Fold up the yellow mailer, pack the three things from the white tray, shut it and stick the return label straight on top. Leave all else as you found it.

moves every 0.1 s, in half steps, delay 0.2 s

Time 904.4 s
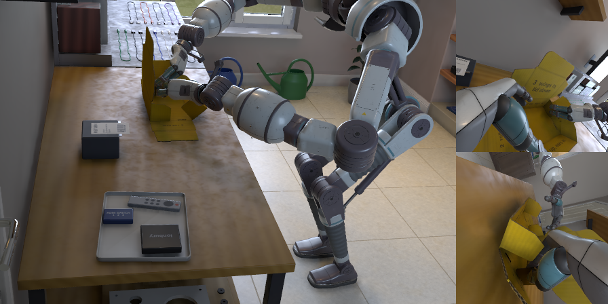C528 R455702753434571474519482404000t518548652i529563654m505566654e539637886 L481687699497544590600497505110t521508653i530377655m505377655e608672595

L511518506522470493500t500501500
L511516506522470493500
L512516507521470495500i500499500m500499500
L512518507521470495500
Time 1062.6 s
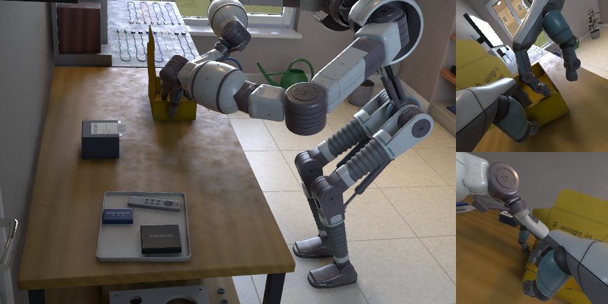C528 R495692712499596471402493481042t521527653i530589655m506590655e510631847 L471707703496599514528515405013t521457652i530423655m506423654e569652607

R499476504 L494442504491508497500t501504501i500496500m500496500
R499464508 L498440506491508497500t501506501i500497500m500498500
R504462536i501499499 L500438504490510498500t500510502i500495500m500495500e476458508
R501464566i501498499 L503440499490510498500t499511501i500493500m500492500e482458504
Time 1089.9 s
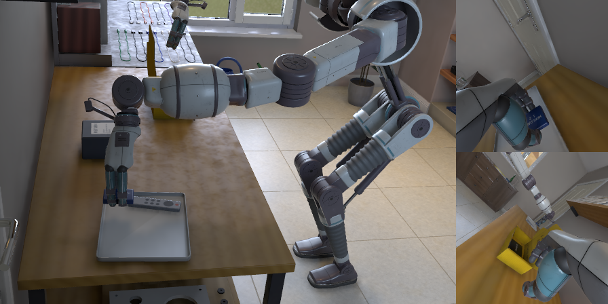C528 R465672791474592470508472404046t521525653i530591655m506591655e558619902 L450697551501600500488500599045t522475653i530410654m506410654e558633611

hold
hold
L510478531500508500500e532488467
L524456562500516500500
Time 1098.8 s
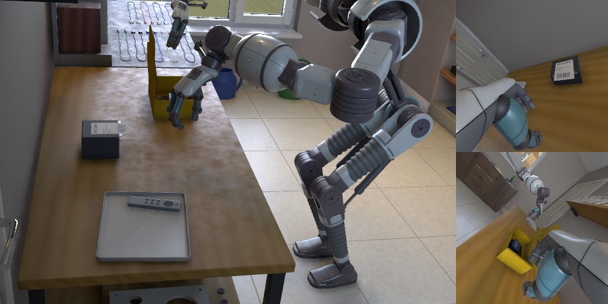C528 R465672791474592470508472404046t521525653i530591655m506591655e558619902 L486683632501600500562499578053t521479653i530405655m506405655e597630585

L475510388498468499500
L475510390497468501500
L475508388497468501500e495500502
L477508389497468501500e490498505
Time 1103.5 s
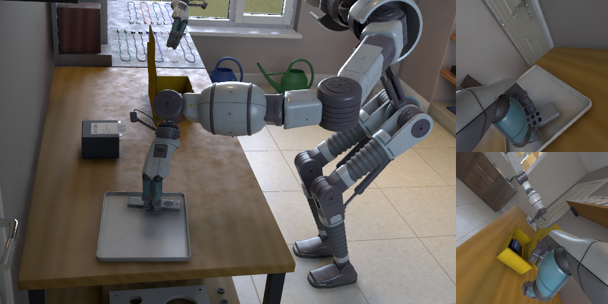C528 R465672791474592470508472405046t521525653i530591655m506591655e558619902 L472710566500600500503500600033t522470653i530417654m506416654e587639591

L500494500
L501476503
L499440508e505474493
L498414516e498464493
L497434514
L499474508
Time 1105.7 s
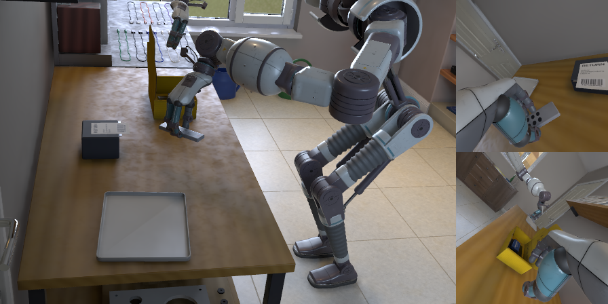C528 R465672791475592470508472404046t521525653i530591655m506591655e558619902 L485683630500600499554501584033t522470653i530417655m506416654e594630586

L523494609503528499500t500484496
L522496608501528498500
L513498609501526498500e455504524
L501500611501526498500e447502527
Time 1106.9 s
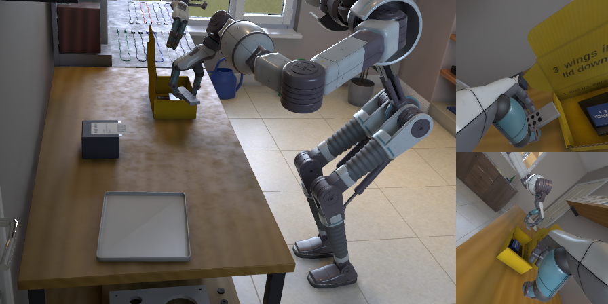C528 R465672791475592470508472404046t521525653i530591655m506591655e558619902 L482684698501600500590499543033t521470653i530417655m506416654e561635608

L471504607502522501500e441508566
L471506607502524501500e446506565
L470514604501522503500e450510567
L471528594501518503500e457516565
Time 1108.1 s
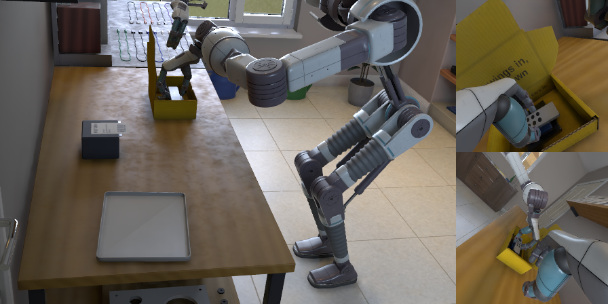C528 R465672791474592470508472404046t521525653i530591655m506591655e558619902 L472702734501600500598499519033t521470653i530417655m506416654e543645633

hold
R495496496504484500500 Lt500492498i500505499m500503499
R491490490508470501500 Lt500499500i500500501m500500501
R488488487510464502500e445494465 Lt500501500i500499500m500499500
R488490487510464502500e449488466
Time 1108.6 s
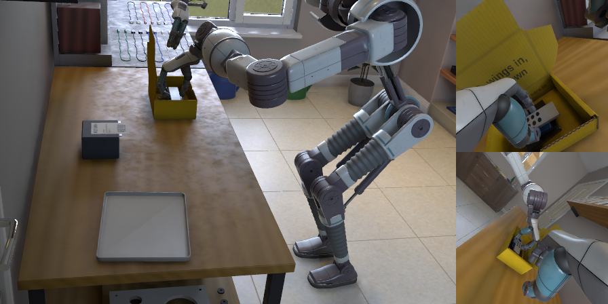C528 R465671791476592470515473405046t521525653i530591655m506591655e555619900 L472702734501600500598499519033t521471653i530417655m506416654e543645633

R490488488510464502500 Lt500501500i500499499m500499499
R489490489511464500500 L501496498i500499500m500499500
R486490486513464500500 L501474498t500505500i500495500m500494500
R480490484512464502500 L501450498t501506500i500493500m500494500e494470498
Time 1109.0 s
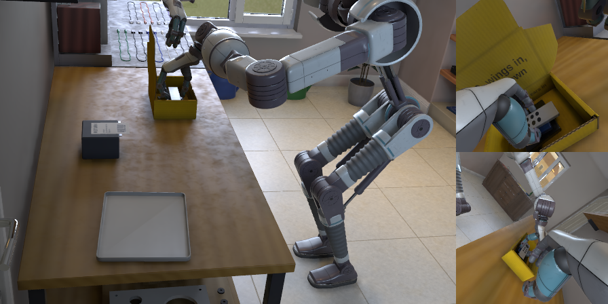C528 R463669788482594471540480410046t521525653i530591655m506591655e544617893 L471703734501600500598499519037t521472653i530415655m506415654e543646632

R475490480510464502500 L501428496t501504500i500495500e493458495
R470494476511464500500 L507424488t501500500e498456489
R457502467513464500500 L521442465
R443506458512466502500 L534464442
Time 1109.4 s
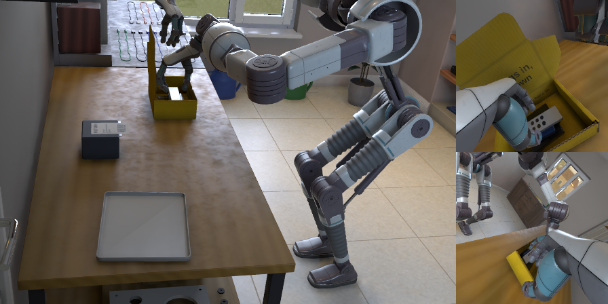C528 R459667785488596474562486422046t521525653i530591655m506591655e532616881 L472692733501600500598499519048t521477653i530409655m506409654e542639631

R432510449512466502500 L541480425
R428510446512468502500e421492381 L538482427500502500500e550486433
R452508463508480501500 L523484444499514502500e548482441
R480504484506492502500 L505486463499530502500e542480451
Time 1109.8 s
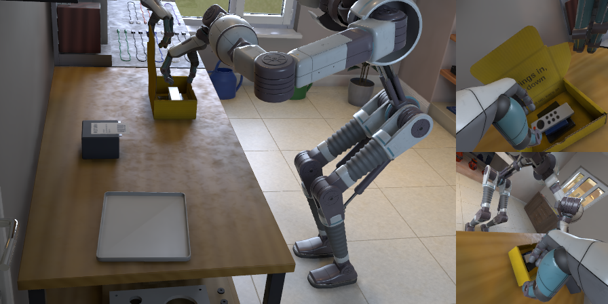C528 R447668777493597478579492440046t521525653i530591655m506591655e515616860 L479684722500600500598500519046t522476653i530409655m506408654e551636618

L495486474497538503500
L494488476499538504500
L493488472500538504500
L493490467501538503500
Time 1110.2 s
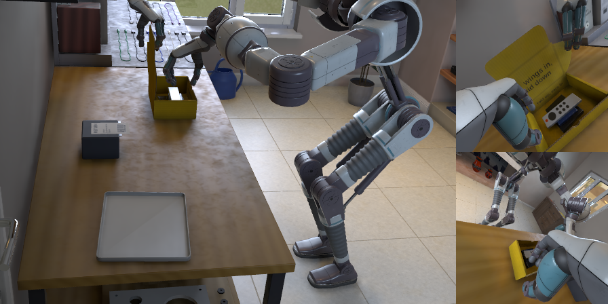C528 R443669774494598480583494445046t521525653i530591655m506591655e513615855 L480681714498600498600502499046t522476653i530409655m506408654e559633609

L494490470499538504500
L495490473499538504500e539484465
L497490473499538504500
L496488471501538503500
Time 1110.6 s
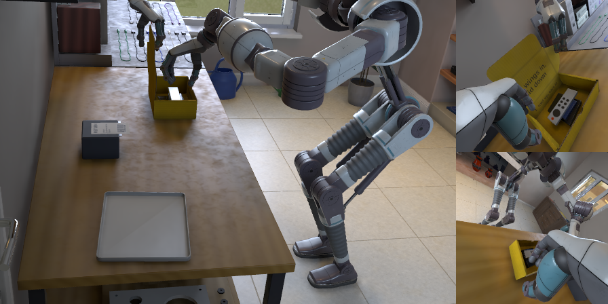C528 R443669773493598481583495444046t521525653i530591655m506591655e513615855 L478679708495600499596504472046t522476653i530409655m506408654e567631602

R500500500 L499490470501538503500
L497490469501538503500
L499490470499538504500
L500488470499538504500
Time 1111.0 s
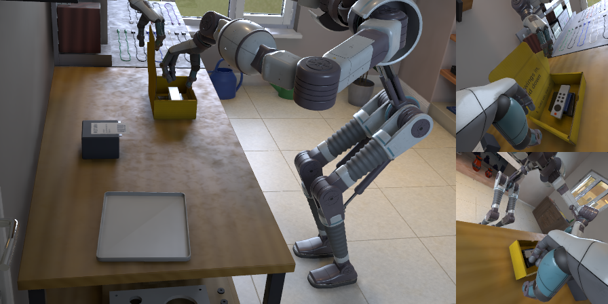C528 R443669774493598481583495444046t521525653i530591655m506591655e513615855 L478677702492600500584506447046t522476653i530409655m506408654e574628596

L501488468499538504500e523486483
L499490468499538504500
L500490466499538504500
L502490467499538502500
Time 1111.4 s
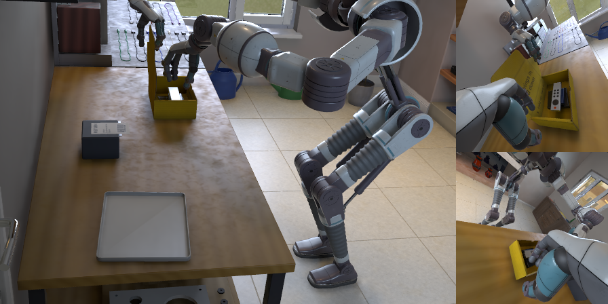C528 R443669774493598481583495444046t521525653i530591655m506591655e513615855 L477675696489599501566508426046t522476653i530409655m506408654e579626593

L501490468499538502500
L500492470499538504500
L497492473499538504500
L494492476499538504500e486506510
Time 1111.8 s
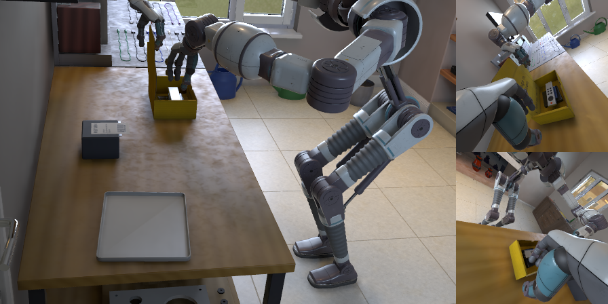C528 R443669774493598481583495444046t521525653i530591655m506591655e513615855 L478672689487599504544509411046t522476653i530409655m506408654e581628592

L491494479499538504500e481504512
L488496481499538504500e475504516
L486498486497538501500
L483500489497538503500
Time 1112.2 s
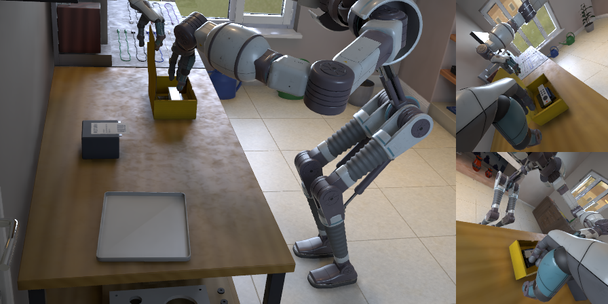C528 R443669774493598481583495444046t521525653i530591655m506591655e513615855 L476671684485599507517510402046t522476653i530409655m506408654e578630594

L479502494497538503500
L475502497499538504500
L471504502497538503500
L468504505497538503500e445494544
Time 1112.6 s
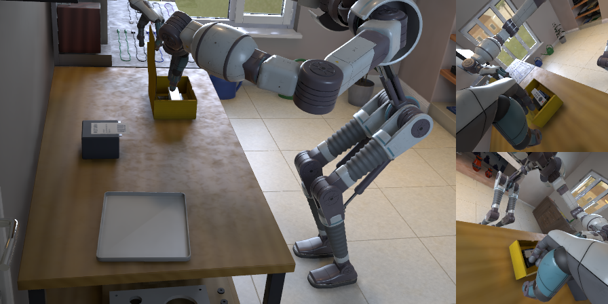C528 R443669774493598481583495444046t521525653i530591655m506592655e513615855 L473671682485598510490509401046t522476653i530409655m506408654e569632600

L466504506497538503500
L466504506499538504500
L466508506496538505500
L468506505496534505500
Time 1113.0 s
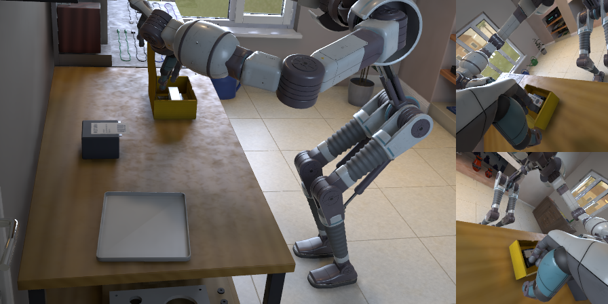C528 R443669774493598481583495444046t521525653i530591655m506592655e513615855 L466672683486598514463508408046t522475653i530409655m506408654e558632610

L479504505497522503500
hold
hold
hold
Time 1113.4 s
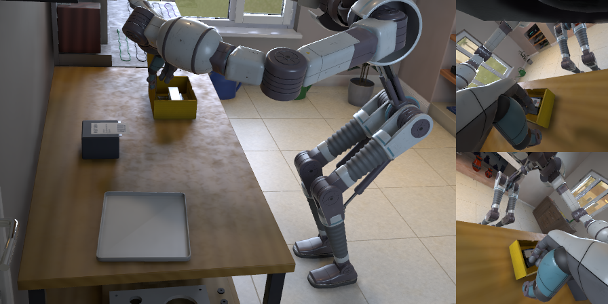C528 R443670774493598481583495444046t521525653i530591655m506591655e513615855 L461673685487598516445506417046t522475653i530409655m506408654e551631617

hold
hold
hold
R497500501
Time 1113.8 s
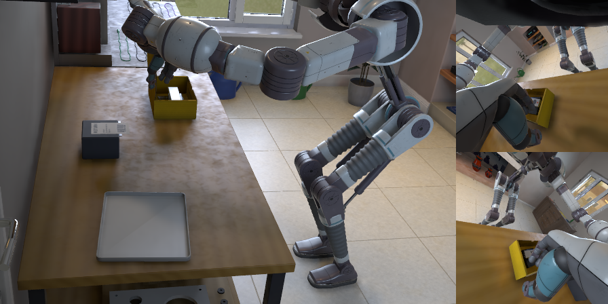C528 R443669774493598481583495444046t521525653i530591655m506591655e513615855 L461673684486598515445505417046t522475653i530409655m506408654e551631617

hold
hold
hold
R503500474 L493500525e486494514
R508502445500498500500 L485502552500502500500e474496531
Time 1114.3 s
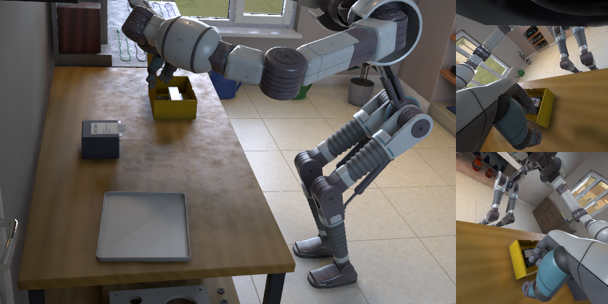C528 R443669774493598481583495444046t521525653i530591655m506591655e513615855 L461673684486598515445505417046t522475653i530409655m506408654e551631617

R509502431 L479502567e466496541
R508504439 L481504561e472500536
R508500460496512500500 L491498541504486501500e496504505
R510496485492526499500 L504496518508472501500
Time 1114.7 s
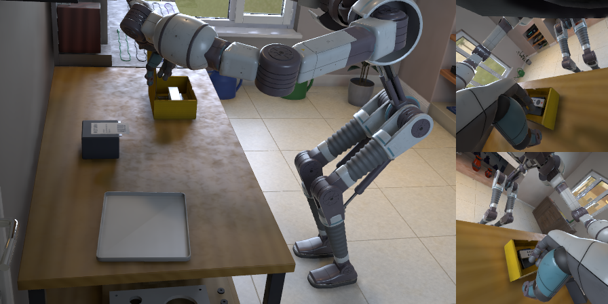C528 R444670764494598481583495445046t521525653i530591655m506591655e510615849 L458673694487598515444505417046t522476653i530409655m506408654e546630624

R510496502490536498500 L510496502510464502500
R510494502487536500500 L511494500511464504500
R509498503487536500500 L511498500511464504500
R511498504488536498500e536504558 L512498502512464502500
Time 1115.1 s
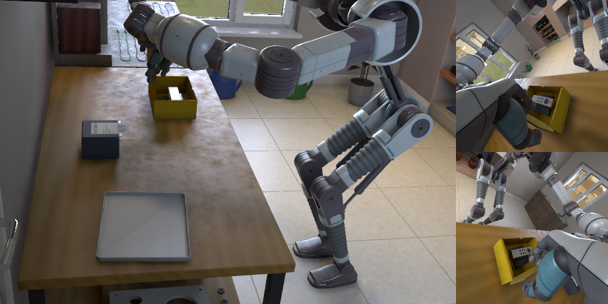C528 R446669760491597478572491431046t521525653i530591655m506592655e514617857 L458672699483597516461509408046t522475653i530409655m506408654e552633617

R512496502488536498500e537500556 L513496505512464502500
R515496501488536498500e537502554 L515496506512464502500e546506455
R515496499488536498500e538504553 L515498506512464502500e546504457
R513494499487536500500t502500500m499499499 L512496507512464502500
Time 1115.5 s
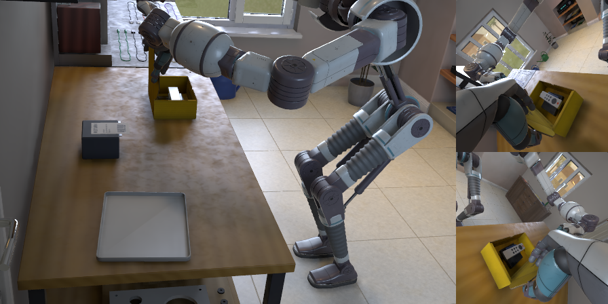C528 R448668760486595474553485416047t520524653i530591655m506592655e521617868 L460672699477596518485515402047t521476653i530409655m506408654e561636609

R512494496487538500500 L510496508511464504500
R512496496489538500500m499499499 L512496509511464504500
R513496494489536500500t503501501 L511496511512464502500t503499501
R514496492489536500500e534488536 L510496512510464502500m499501500
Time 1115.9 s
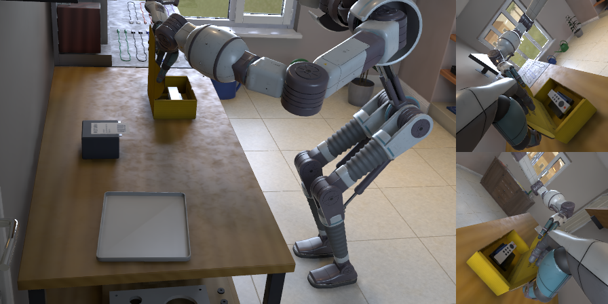C528 R450668759480594471529478407047t520523653i530591655m506592654e528617878 L462671701471594518509521403047t520476653i530409655m506408654e569636602

R515496488488536498500t504502500 L509496516510464502500
R514494486488538498500 L508496520511464504500t504498500
R515498482490536498500t504503500 L507498522511464504500
R515494476489536500500t504503500m499501501 L505496527509464503500t504498499m500499500e507488492
